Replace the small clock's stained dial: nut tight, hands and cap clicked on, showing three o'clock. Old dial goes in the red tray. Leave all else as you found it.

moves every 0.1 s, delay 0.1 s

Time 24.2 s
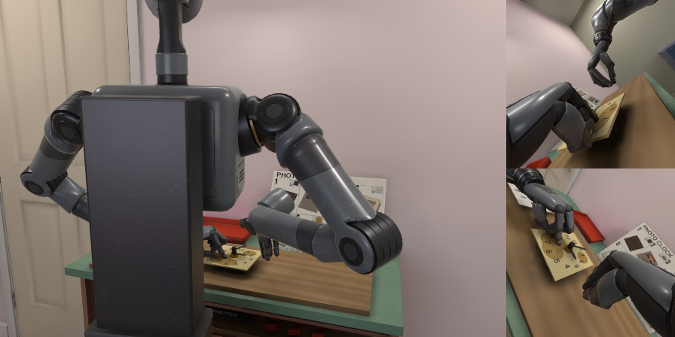C512 R516623526509599510484491598000t517538623i524550624m506559625r487549621e553562417 L477631547569572505428569494000t523456581i523453624m506456575r487460567e361563519

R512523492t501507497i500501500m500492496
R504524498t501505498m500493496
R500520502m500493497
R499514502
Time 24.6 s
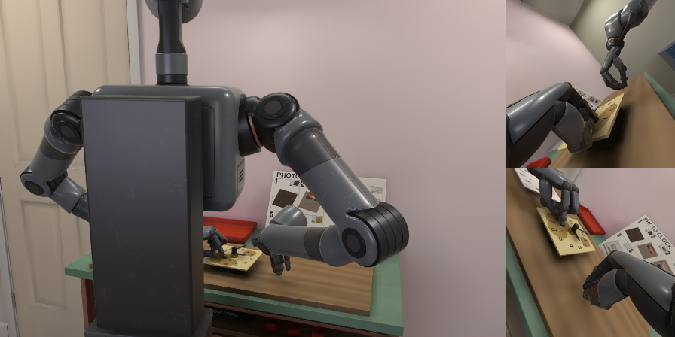C512 R521633522510599511483491598000t517538623i524551624m506559625r487549621e551562415 L477631547569572505428569494000t523456581i523453624m506456575r487460567e361563519

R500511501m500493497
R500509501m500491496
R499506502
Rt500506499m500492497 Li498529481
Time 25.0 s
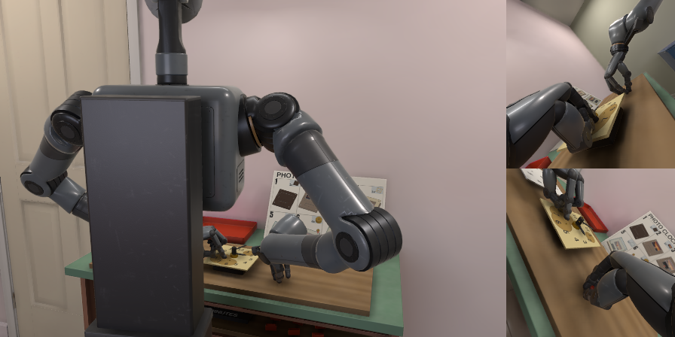C512 R521637522510599511483491598000t517538623i524551624m506558625r487549621e549564415 L478631547569572505428569493000t523456581i523453624m506456575r487460567e361563519

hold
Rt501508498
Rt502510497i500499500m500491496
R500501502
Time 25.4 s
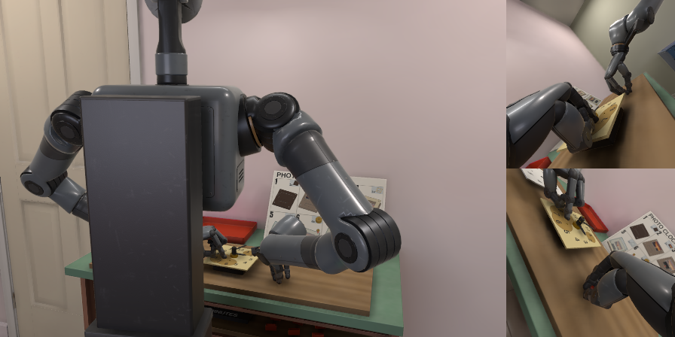C512 R521637522510599511483491598000t516539623i524551624m506559625r487549621e549564415 L478631547569572505428569494000t523456581i523453624m506456575r487460567e361563519

hold
R500500502t501509497 Li498529482
Rt501508497m500492496
Rt501506498i500501500 Li498528482
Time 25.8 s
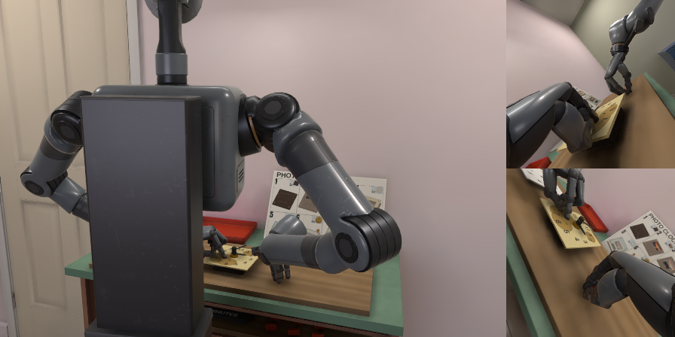C512 R521637522510599511483491598000t517539623i524551624m506559625r487549621e550564415 L477631547569572505428569493000t523456581i523453624m506456575r487460567e361563519

Rt501505498m500493496
Rm500503499
hold
Rm500506502
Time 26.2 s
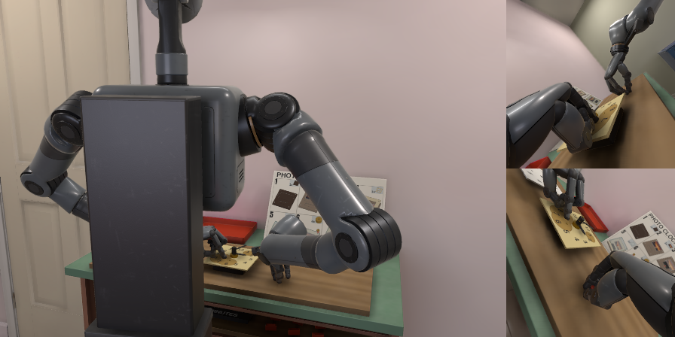C512 R521637522510599511483491598001t517540622i524552624m506563625r487549621e550563415 L478631547569572505428569493000t523456581i523453624m506456575r487460567e361563519

Rt501503499i500499500m500506502
Rt501503499m500506502
Ri500499500m500506502
Ri500499500m500506502 Li498528483
